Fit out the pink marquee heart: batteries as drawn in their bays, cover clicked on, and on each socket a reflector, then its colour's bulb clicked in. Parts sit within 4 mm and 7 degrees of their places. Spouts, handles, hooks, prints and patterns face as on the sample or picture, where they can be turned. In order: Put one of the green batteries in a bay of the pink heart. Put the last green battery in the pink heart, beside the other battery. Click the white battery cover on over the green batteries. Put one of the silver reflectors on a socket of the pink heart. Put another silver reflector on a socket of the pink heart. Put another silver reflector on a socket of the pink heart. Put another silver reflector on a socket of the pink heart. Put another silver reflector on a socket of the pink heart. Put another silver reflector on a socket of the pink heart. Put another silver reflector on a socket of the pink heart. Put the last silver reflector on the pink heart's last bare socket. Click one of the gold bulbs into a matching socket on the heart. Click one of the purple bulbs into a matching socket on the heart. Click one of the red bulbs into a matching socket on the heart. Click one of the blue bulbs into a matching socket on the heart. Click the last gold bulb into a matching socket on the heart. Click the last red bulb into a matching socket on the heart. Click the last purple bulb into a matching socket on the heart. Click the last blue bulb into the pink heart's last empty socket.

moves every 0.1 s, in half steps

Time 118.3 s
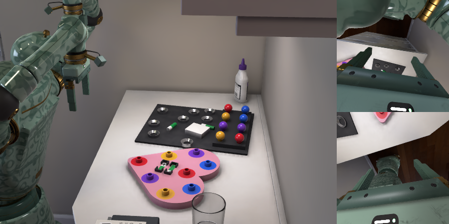C526 R432644563500600500484500401110e392620511 L417626638499600500517500599110e422610700

R498498501 L498500501
B501498500
B503494500
R499500498 L499498498 B506489501
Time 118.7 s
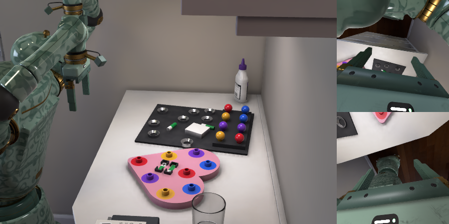C526 R433644562500600500484500401110e393620510 L417626636499600500517501599110e422610699

B509483502
B512477502
B514472503
B517468503
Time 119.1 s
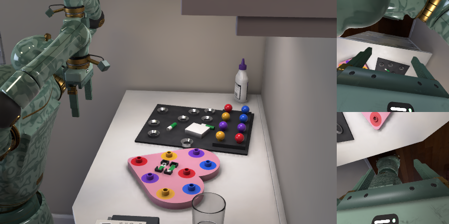C526 R437644551500600500485500401110e396620501 L421626626499600500516500599110e425610690

B519465503
B521461503
B522459504
B523457504
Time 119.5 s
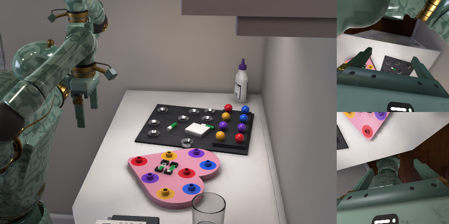C526 R444644535500600500486500401110e404620485 L427626609499600500515500599110e430610673

B523456504
B523455504
B523457504
B522458504
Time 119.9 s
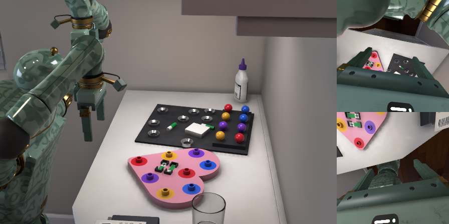C526 R452644516500600500487500401110e412620466 L434626590499600500514500599110e436610655

B521461503
B519463503
B517467503
B515471503
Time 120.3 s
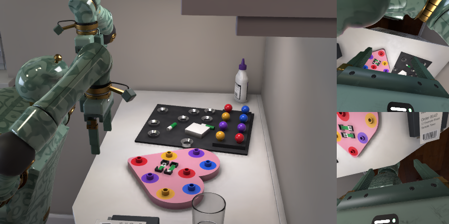C526 R458644501499600500488500401110e419620450 L440626575499600500513500599110e442610639

B513477502
B510482502
B506487501
B503493501
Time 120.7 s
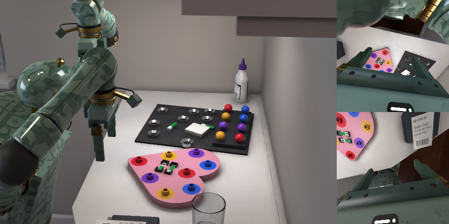C526 R461644494499600500488500401110e423620442 L443626568499600500512500599110e445610631

hold
hold
hold
hold
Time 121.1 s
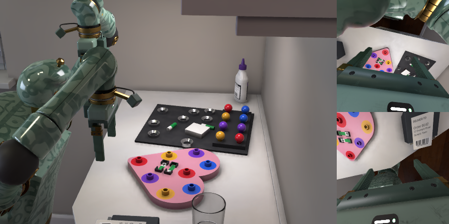C526 R461644494499600500488500401110e423620441 L443626568499600500512500599110e445610631

hold
hold
R497500502 L510508512500488500460
R496504500 L528518525502476499460
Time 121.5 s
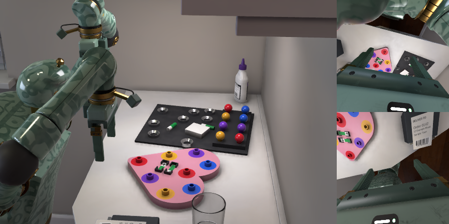C526 R461644494500600500488500401110e423620441 L444627570499600500507500600086e445610631

R493508500 L550532544502470499460
R489510502 L564542559499470498460
R485514503 L571548566499470498465
R483518504 L573550569500468500500
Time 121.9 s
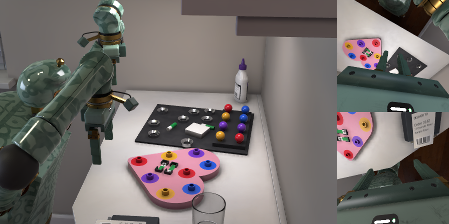C526 R459647495500600500488500401110e424622439 L458636582500600500485500599027e448618642

R479522501 L572552568500470500500
R475524502 L571554566500470500500
R473528503 L573556565502470499500
R473528503 L572558563502470499500
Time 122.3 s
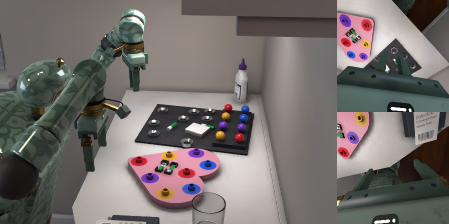C526 R454652495500600500488500401110e424625436 L472647594500600499466500594027e448627654

R473528503 L569560562502470499500
R472528504 L569562562502470499500
R473528503 L568566561502470499500
R475526502 L566570557500470500500
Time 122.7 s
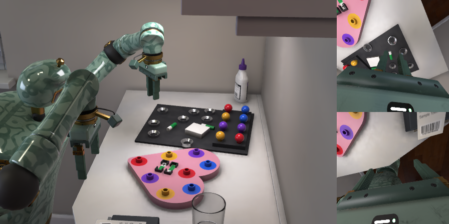C526 R448659496500600500488500401110e424629433 L489662608500600500444500583027e449637661

R479524501 L561574553500470500500
R479520501 L557580551502470499500
R482516502 L546588542501470497500
R487512501 L535592532501470497500
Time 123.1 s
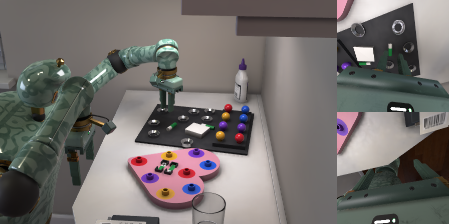C526 R445663496500600500488500401110e424632431 L500680618500600500427500568027e450648666

R491508501 L519578519501470497500
R494504502 L507556507502472499500
R496502500 L500526500500482500500
L499508498
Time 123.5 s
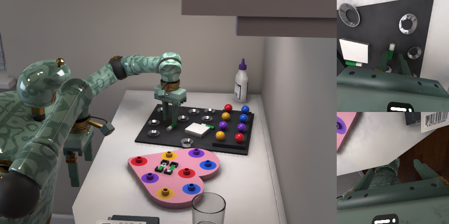C526 R444664496500600500488500401110e425633431 L502690620500600500417500555027e451655668

hold
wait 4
R497498499 L497496499
hold
hold
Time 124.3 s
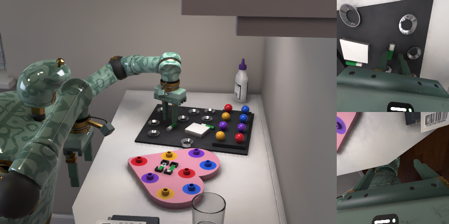C526 R444664496499600500488500401110e425633431 L502690619500600500417500555027e451655668

hold
L504506500502498499500
L507514500
L506524498
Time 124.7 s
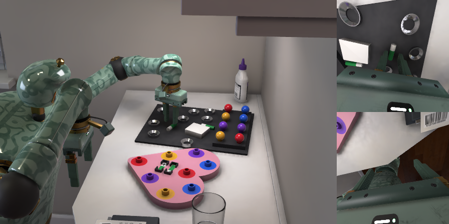C526 R444664496499600500488500401110e425633431 L503692619500600501416500555027e451656668

L504528500
L500526500
L500520500499500498500
L498512501
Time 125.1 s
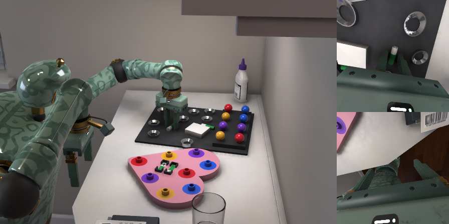C526 R444664496499600500488500401110e425633431 L503697619501600500416500554027e451659668

L498504501
hold
L499498498500500500473
hold
hold
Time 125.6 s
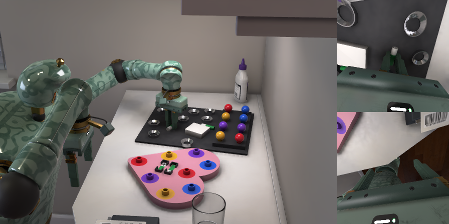C526 R444664496499600500488500401110e425633431 L503698619501600500416500555013e451659669

hold
L498498501
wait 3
L499482498500498500500
L498464494
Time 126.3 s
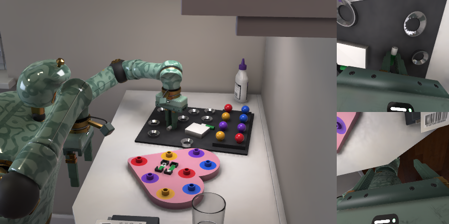C526 R444664496499600500488500401110e425633431 L503696619500600500416500554013e451658668

L499448469500496500500
L499440443500496500500
L498448420500496500500
L497464407500494500500
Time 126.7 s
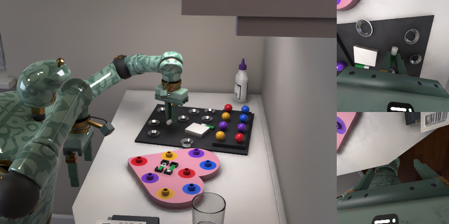C526 R444664496499600500488500401110e425633431 L503686609500600500415500552013e457652662

L499478398
L497488397499496498500
L496492395499494498500
L497496397499494498500
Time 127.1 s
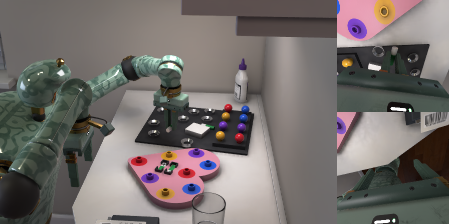C526 R444664496499600500488500401110e425633431 L502682587500600500412500548013e467649648

L499498396499496498500
L499500396499496498500
L498498394500496500500
L499498396499494498500e528502408
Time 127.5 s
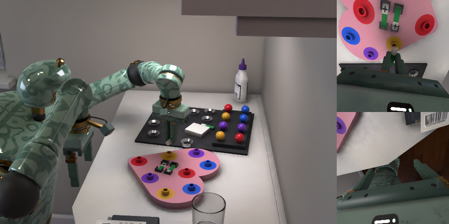C526 R444664496499600500488500401110e425633431 L502682565500600500411500545013e474647630

L499502398499494498500
L498508408499496498500
L499520439499496498500
L499530472
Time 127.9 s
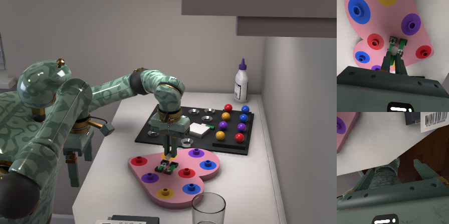C526 R444664496499600500488500401110e425633431 L501684546500600501409500542013e478648613

L501522494
hold
hold
hold
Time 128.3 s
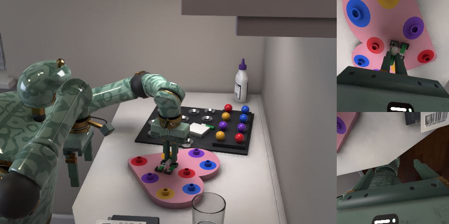C526 R444664496499600500488500401110e425633431 L501687545500600500409500542013e478650613

L501510497
L500518493
L498520494
L499516498
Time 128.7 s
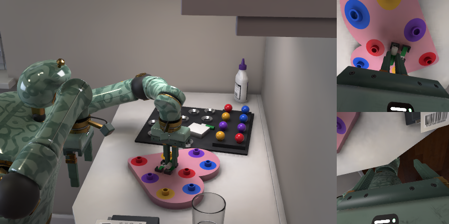C526 R444664496499600500488500401110e425633431 L501690544500600500409500542013e479652612

L498508501
hold
hold
hold
L498504501501500502500
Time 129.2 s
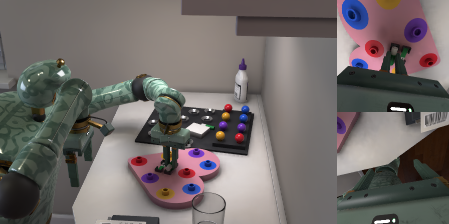C526 R444664496499600500488500401110e425633431 L501692544500600500409500542013e479653612

L498510501
L498518501
L497522502
L495528503
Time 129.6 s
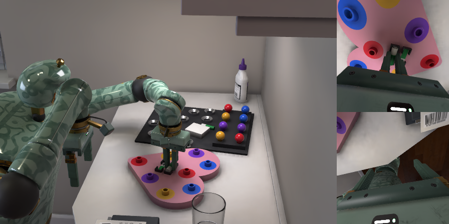C526 R443664496500600500488500401110e425633431 L501694544500600500409500542013e479654613

L495530503
L495532503
L495530503
L497520502
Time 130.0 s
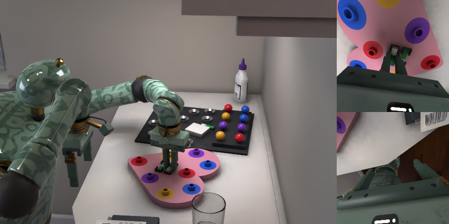C526 R443664496500600500488500401110e425633431 L501694544502600499409502542013e479655613

L498508501
L500500500
L500494500
hold
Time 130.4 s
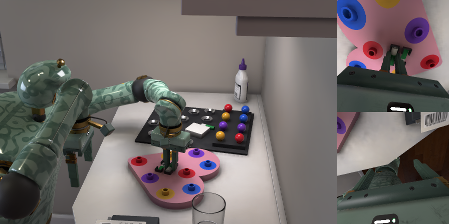C526 R444664496499600500488500401110e425633431 L501694544499600500409499542013e479654613

hold
hold
L500480500
L495464503
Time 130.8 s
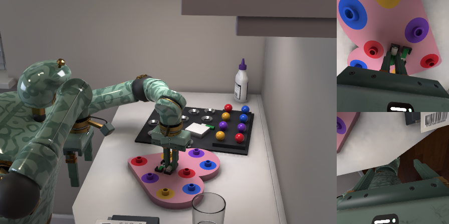C526 R444664496499600500488500401110e425633431 L501692545499600500409499542013e479653612

L471454514e493480514
L444460524
L427480535
L423502536
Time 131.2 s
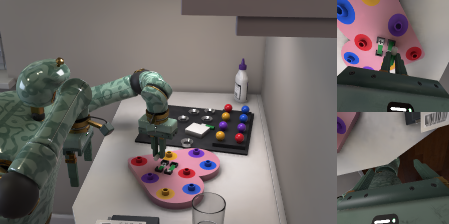C526 R444664496499600500488500401110e425632431 L490685550501600500409501542013e478650618

L445520526
L473532513
L491532504
L498526501
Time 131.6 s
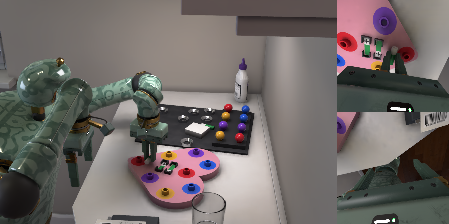C526 R444664496499600500488500401110e425633431 L485691553500600500409499542013e478654623

L500516500
L498512501500500500510
L498510501
L498506501
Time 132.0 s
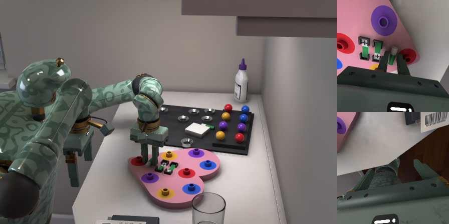C526 R444664496499600500488500401110e425632431 L485694553500600500409499542023e478657623

hold
L500500500
L500500500500500500490
hold
L497498499500500500507
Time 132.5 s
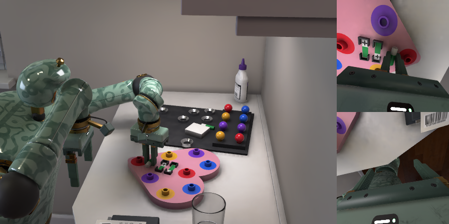C526 R444664496499600500488500401110e425632431 L485694553500600501409499542014e478657623

hold
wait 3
L500500500
L499500503
L499500503
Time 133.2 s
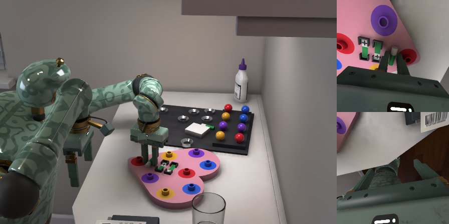C526 R444664496499600500488500401110e425632431 L485694553500600501409499542022e478657623

hold
L500500500500500500478
hold
hold
L497498499
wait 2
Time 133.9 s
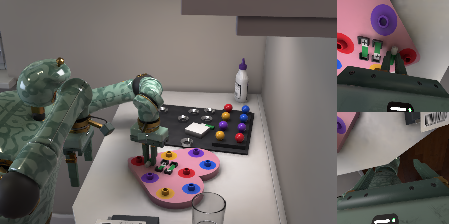C526 R444664496499600500488500401110e425632431 L485694553499600501409499542013e478657623

hold
L500484500
L505468497
L526452488
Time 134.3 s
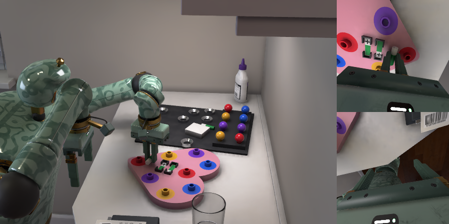C526 R444664496499600500488500401110e425632431 L486690552499600501409499542013e478655623

L549448476500498500500e497462462
L570464464e499474451
L576490463
L553514475
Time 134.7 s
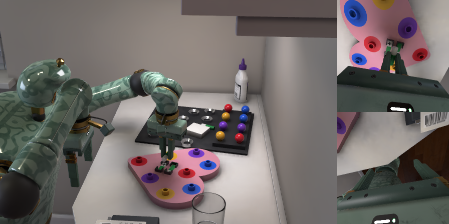C526 R444664496499600500488500401110e425632431 L500685545498600501409498541013e478649613

L524528489
L506524498
hold
hold
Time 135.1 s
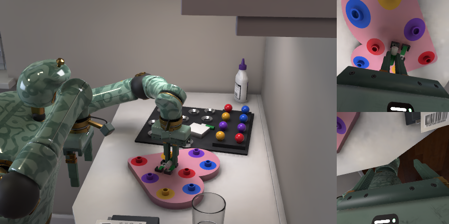C526 R444664496499600500488500401110e425633431 L501689545499600500409499541013e478651612

hold
L497508499499500498500
L497514499
L498516501
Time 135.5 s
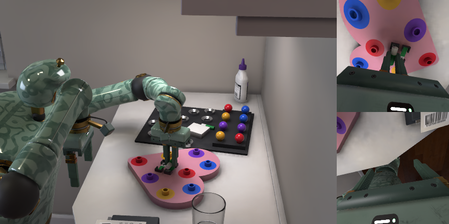C526 R444664496499600500488500401110e425633431 L501691544500600500409500541013e479652612

L498512501
hold
hold
hold
L500500500500502500500
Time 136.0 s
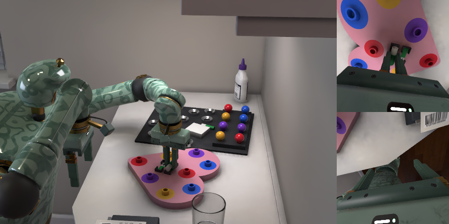C526 R444664496499600500488500401110e425633431 L501692545500600500409500541013e479653613

hold
L500504500500502500500
L498508501
L498516501
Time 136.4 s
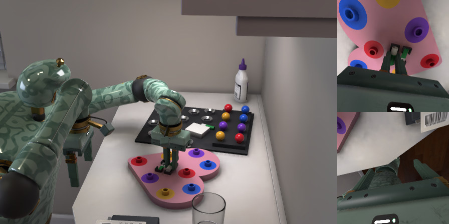C526 R444664496499600500488500401110e425633431 L501693545500600500409500542013e479654613

L497522502
L497528502
L496530505
L496530505
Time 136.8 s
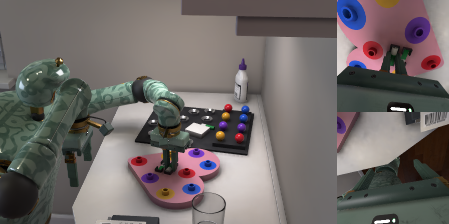C526 R443664496500600500488500401110e425632431 L501695545501600499409502542013e479655614

L498528504
L498518501
L500508500
L500500500
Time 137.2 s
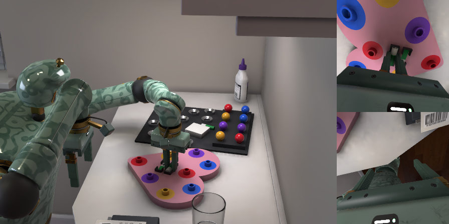C526 R444664496499600500488500401110e425633431 L501695545500600500409500542013e479655613

L501492502
hold
L500492500
hold
hold
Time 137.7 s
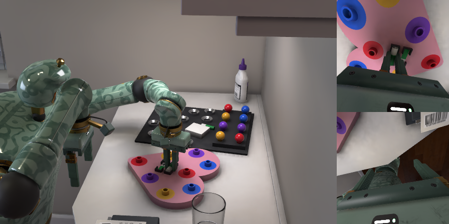C526 R444664496499600500488500401110e425633431 L501694545500600500409500542013e479654613

L500494500499500498510
L500494500499500498508
hold
hold
L498500501
